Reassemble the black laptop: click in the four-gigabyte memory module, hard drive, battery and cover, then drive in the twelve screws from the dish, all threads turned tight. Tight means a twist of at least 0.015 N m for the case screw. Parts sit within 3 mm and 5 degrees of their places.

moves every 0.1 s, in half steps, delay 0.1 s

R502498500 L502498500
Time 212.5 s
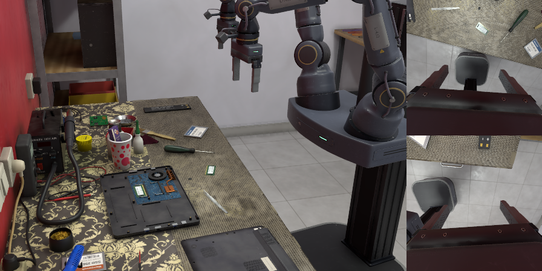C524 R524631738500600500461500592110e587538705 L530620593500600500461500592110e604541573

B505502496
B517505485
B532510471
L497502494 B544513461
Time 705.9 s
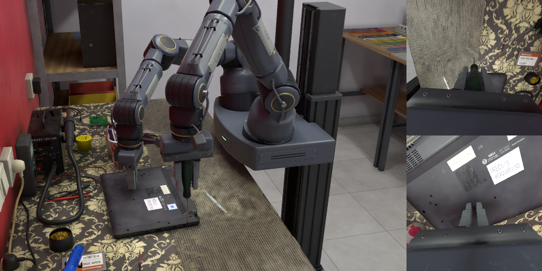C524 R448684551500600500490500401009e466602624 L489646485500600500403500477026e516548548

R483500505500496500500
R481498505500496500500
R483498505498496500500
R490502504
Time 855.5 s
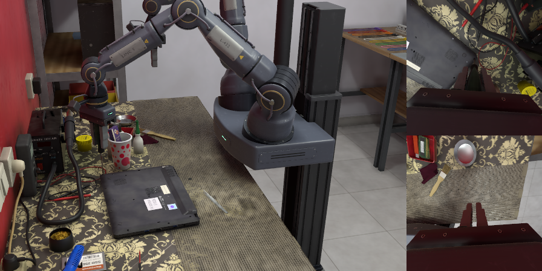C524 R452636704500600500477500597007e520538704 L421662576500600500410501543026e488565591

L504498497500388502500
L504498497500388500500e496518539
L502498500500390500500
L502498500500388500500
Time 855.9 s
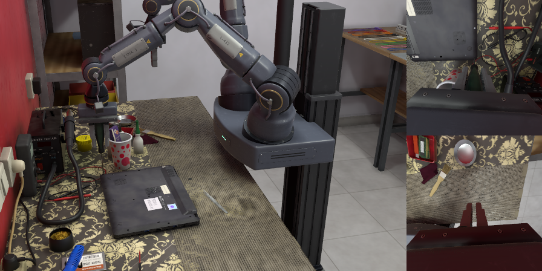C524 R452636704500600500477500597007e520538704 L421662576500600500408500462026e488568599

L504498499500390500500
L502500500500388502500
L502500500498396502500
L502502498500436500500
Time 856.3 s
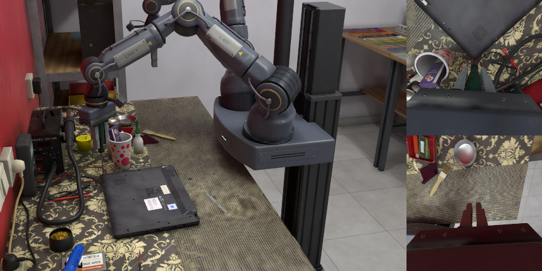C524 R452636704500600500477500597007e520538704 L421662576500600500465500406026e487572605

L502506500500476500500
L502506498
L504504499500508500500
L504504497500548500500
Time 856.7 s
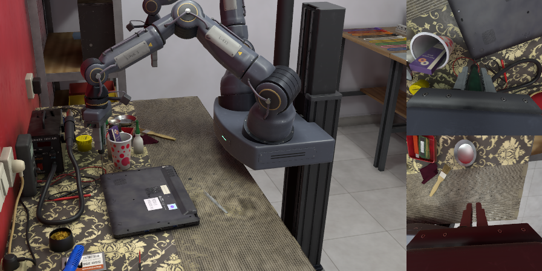C524 R452636704500600500477500597007e520538704 L421663576500600500484500401026e487572606

L504504497500590500500e499490480
L502504498502608498500
L502504498500614498500
L502504498500616500500
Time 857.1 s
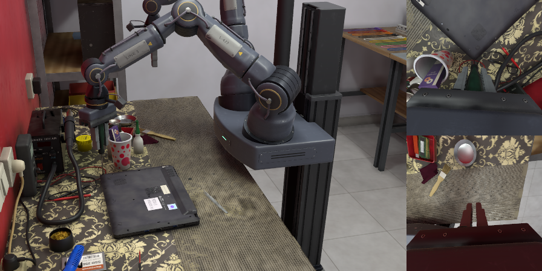C524 R452636704500600500477500597007e520538704 L421663576500600500428500430026e487569600

L504504497502614500500
L502504498502614500500
L502504498502612500500
L502504500500614500500e499492468
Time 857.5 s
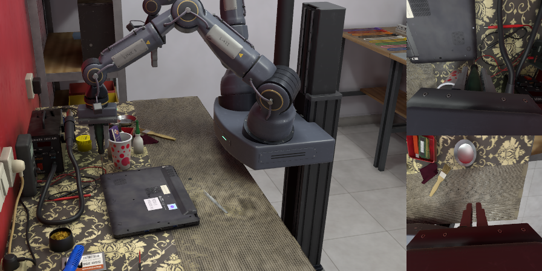C524 R452636704500600500477500597007e520538704 L421663576500600500400500506026e488566592

L502504500500614500500
L502504500502614500500
L502504498502612500500
L502504500502614500500
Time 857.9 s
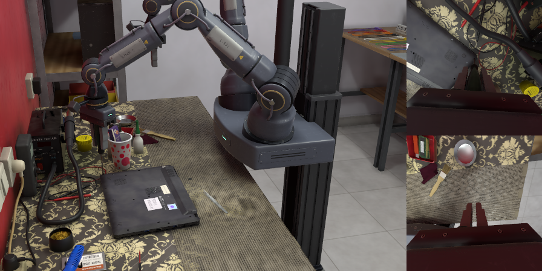C524 R452636704500600500477500597007e520538704 L421663576500600499437501578026e488564585

L502504500502612500500
L502504500502616500500
L504504499502616500500e499500468
L504504499502614502500
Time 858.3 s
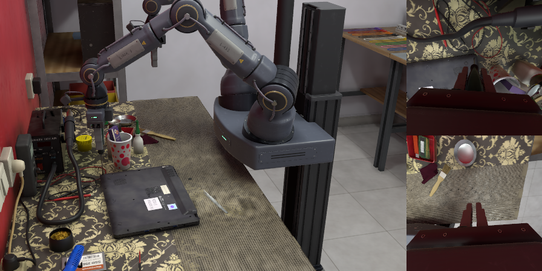C524 R452636704500600500477500597007e520538704 L421663576501600499516500599026e488564577

L504504499500614500500
L502504500500614500500
L502504500502614500500
L504504499502614500500
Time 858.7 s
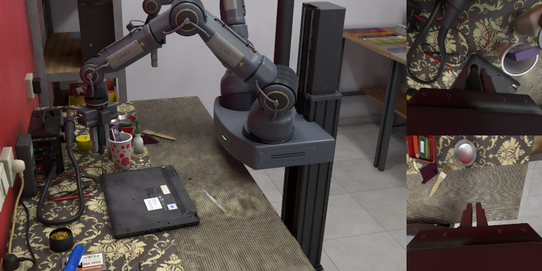C524 R452636704500600500477500597007e520538704 L421663576500600499578500563026e488564572

L504504499502616500500
L504504499500614500500
L504504499500614500500
L504504499502612500500
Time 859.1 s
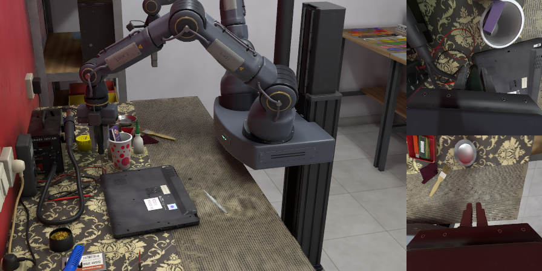C524 R452636704500600500477500597007e520538704 L421663576500600499597500475026e488566563

L504504499502614498500
L502504500502616498500e496518474
L504504499502604500500
L504504499502566500500
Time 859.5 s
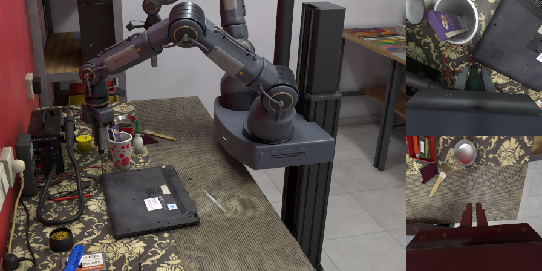C524 R452636704500600500477500597007e520538704 L421663576500600500547499412026e488568557

L504504499500526500500
hold
hold
L502498500
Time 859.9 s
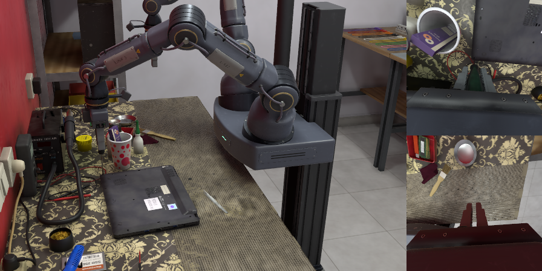C524 R452636704500600500477500597007e520538704 L421663576500600499530500404026e488568556

L502494500502494500500
L502492500500456500500
L502494500500414500500
L502496500500394500500
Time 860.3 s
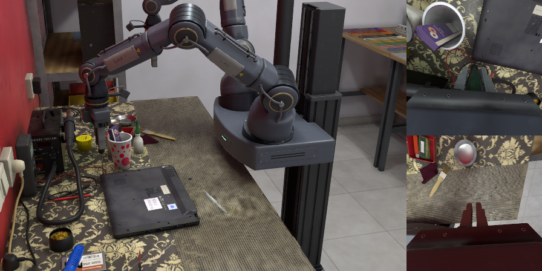C524 R452636704500600500477500597007e520538704 L422663576500600500558500419026e488567558

L502498500500388500500
L500498500498390500500
L500498500498388500500
L502498500500388502500
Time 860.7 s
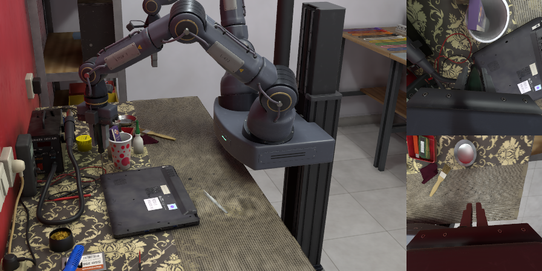C524 R452636704500600500477500597007e520538704 L421662577500600500598499478026e488566563

L502498500500388502500
L502498498500388500500e498494539
L502498500500390500500
L502498500500390500500
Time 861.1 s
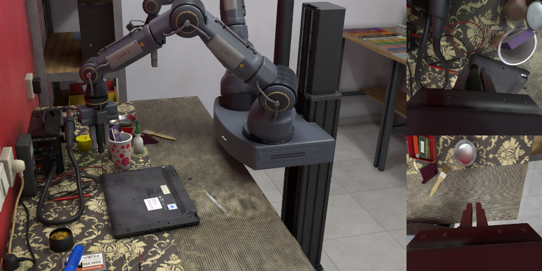C524 R452636704500600500477500597007e520538704 L421662576500600500576500565026e489563572

L502498498500388500500
L502498498500388500500
L502498500500388500500
L504500499500388500500
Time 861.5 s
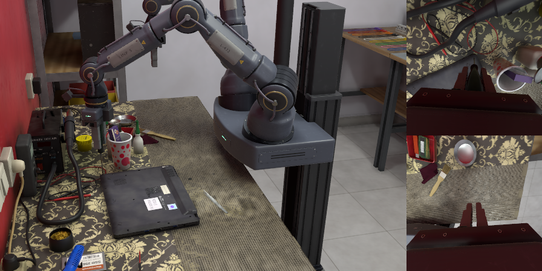C524 R452636704500600500477500597007e520538704 L421662576500600500501500600026e488563579

L504498499500390500500
L502498498500386500500
L502498498500388500500e499508543
L502500500498388502500
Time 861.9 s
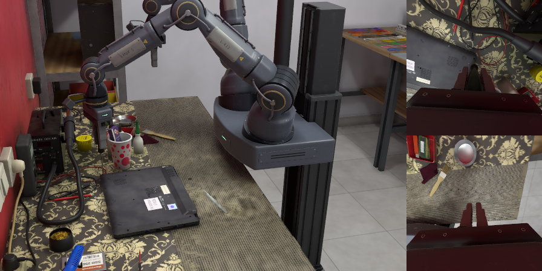C524 R452636704500600500477500597007e520538704 L421662576501600500434500576026e488564584

L502498500498390502500
L504498499500390500500
L504498497500388500500
L502500498500388500500
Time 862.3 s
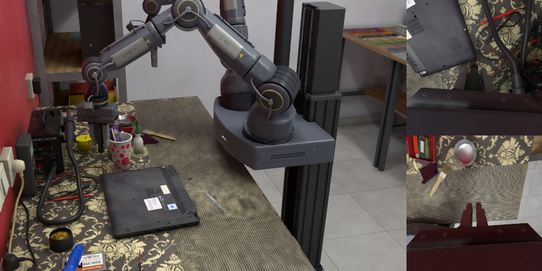C524 R452636704500600500477500597007e520538704 L421662576500600500400500493026e488566595

L502498500500388502500
L504498499500390502500
L504498499500392500500
L502500500500388500500
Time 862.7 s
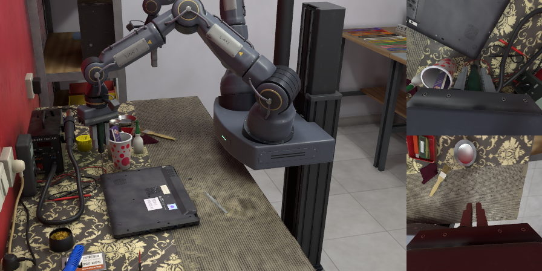C524 R452636704500600500477500597007e520538704 L422662576500600500438500422026e488569601

L500500500500394500500e495526533
L502502500500436500500
L502506500500478500500
L504506497
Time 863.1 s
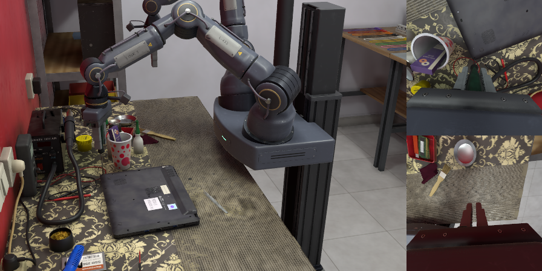C524 R452636704500600500477500597007e520538704 L421663577500600500484500401026e487573606

L504506497500508500500
L504504497500546500500
L504504497500588500500
L502504498500608500500
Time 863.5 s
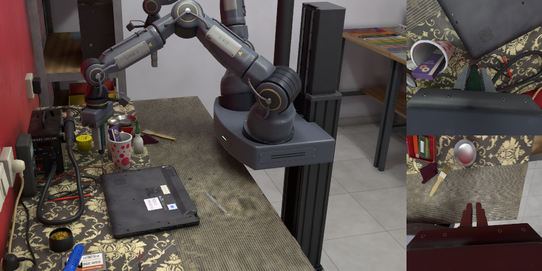C524 R452636704500600500477500597007e520538704 L421663576500600500452500412026e487571603

L502504498500612500500
L502504498500614500500
L502504498502612500500e499488468
L502504498502612500500
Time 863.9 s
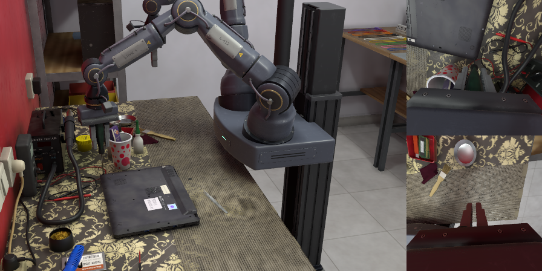C524 R452636704500600500477500597007e520538704 L421663576500600500403500475026e487567596

L502504498500614500500
L502504498502614500500
L502504498502614500500
L502504500502614502500
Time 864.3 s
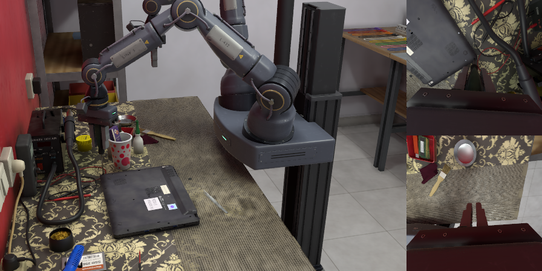C524 R452636704500600500477500597007e520538704 L421663576501600499417501555026e488565589

L502504500502614502500
L500504500502614500500
L502504500500614500500
L502504500500614500500e499502470
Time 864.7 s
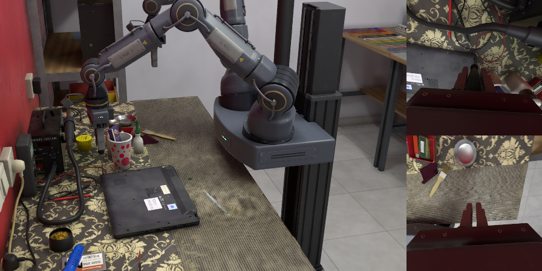C524 R452636704500600500477500597007e520538704 L421663576500600499484501599026e488564580

L502504500502614500500
L502504500502614500500
L502504500502614500500
L504504499500612500500
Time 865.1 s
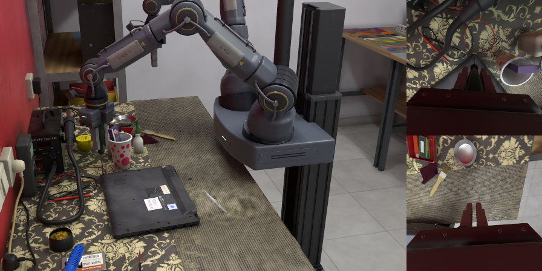C524 R452636704500600500477500597007e520538704 L421663576500600500563500578026e488564573

L504504499500614500500
L504504499502614500500
L504504499502614500500
L504504499502612500500
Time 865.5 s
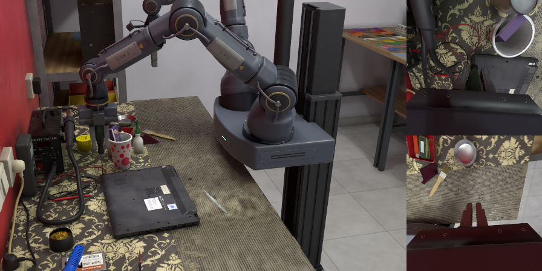C524 R452636704500600500477500597007e520538704 L421663576500600499600500506026e488565566

L504504499502614500500e495512472
L504504499500616498500
L504504499500614500500
L504504499502614500500
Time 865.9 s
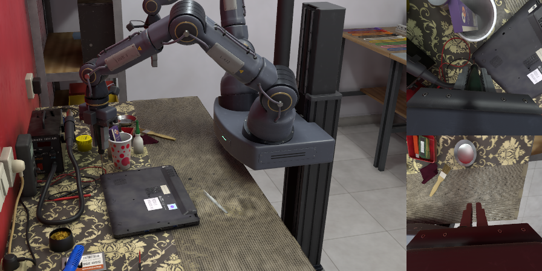C524 R452636704500600500477500597007e520538704 L421663577500600499571500430026e488567560

L502504498502604498500
L502504500500566498500
hold
hold
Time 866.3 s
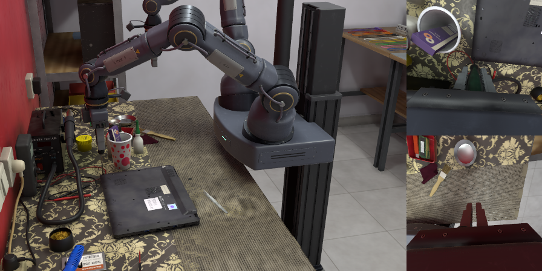C524 R452636704500600500477500597007e520538704 L421663576500600499530499404026e488569556

L504504499502502500500
hold
hold
L502498500
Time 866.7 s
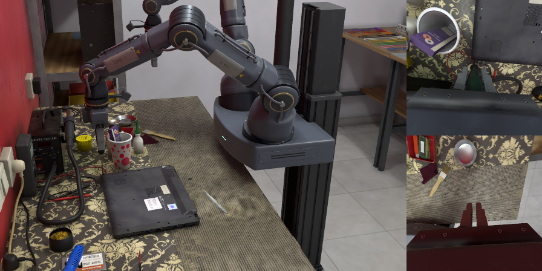C524 R452636704500600500477500597007e520538704 L421663576500600500529500404026e488569556

L502494500500494500500
L502492500500456500500
L502494500500412500500
L502496500500392500500
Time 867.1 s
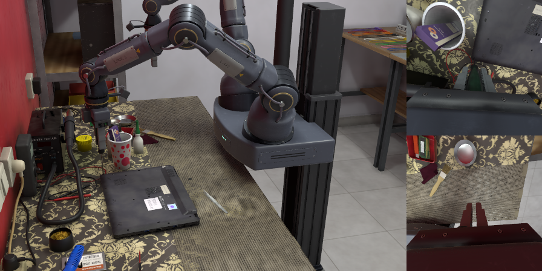C524 R452636704500600500477500597007e520538704 L421663576500600500558500419026e488567558

L502498500500388502500
L502498500500388502500
L502498500500388500500
L500498500500388500500
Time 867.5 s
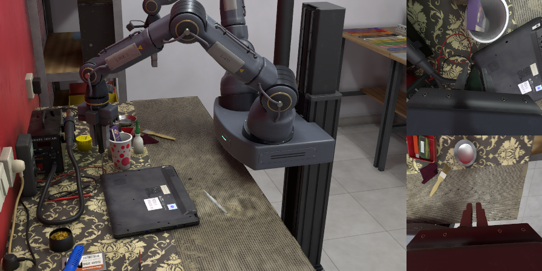C524 R452636704500600500477500597007e520538704 L422663576500600500599500488026e489565564

L500498500500388500500e496494539
L502498500500390500500
L502498500500388500500
L502498498500388500500
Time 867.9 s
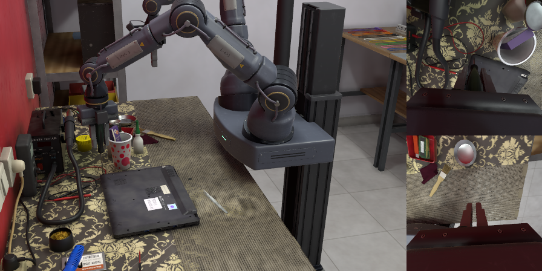C524 R452636704500600500477500597007e520538704 L421662577500600500575500566026e489563572

L502498498500388500500
L502498498500388500500
L502498500500390500500
L502498500500388500500
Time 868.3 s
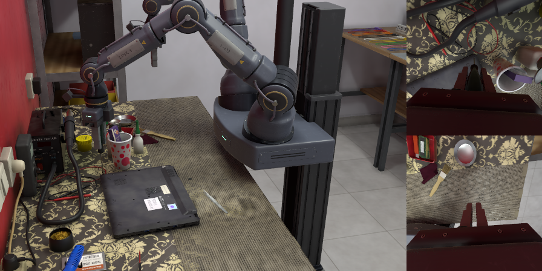C524 R452636704500600500477500597007e520538704 L421662576500600500501500600026e488563579

L504500499500390500500
L504500497500388500500e497506541
L502498498500390500500
L502498500500390500500
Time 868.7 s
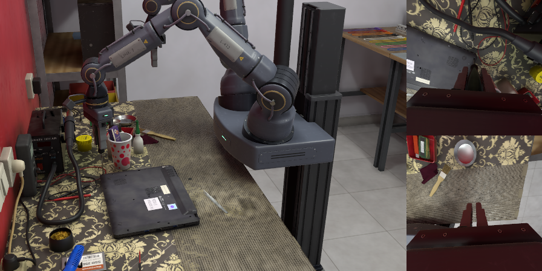C524 R452636704500600500477500597007e520538704 L421662576500600500427500568026e488564587

L502498500500390500500
L504500497500388500500
L504498497498390500500
L504498499498390500500
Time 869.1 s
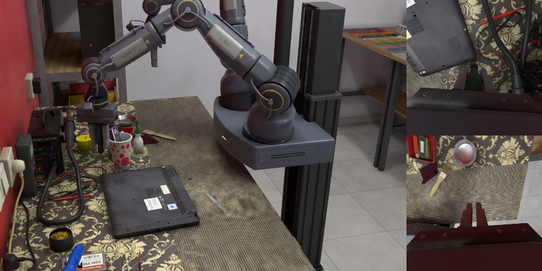C524 R452636704500600500477500597007e520538704 L421663576500600500400500503026e488566592

L502498500500388502500
L502500500500388502500e496520537
L502498500500390500500
L502498500500390500500
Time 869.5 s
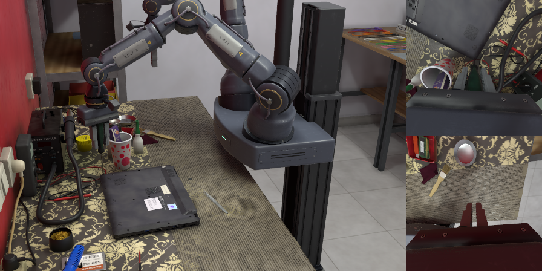C524 R452636704500600500477500597007e520538704 L421662576500600500439500421026e487570602

L502500500500398500500
L504502499500434500500
L502506498
L502506498
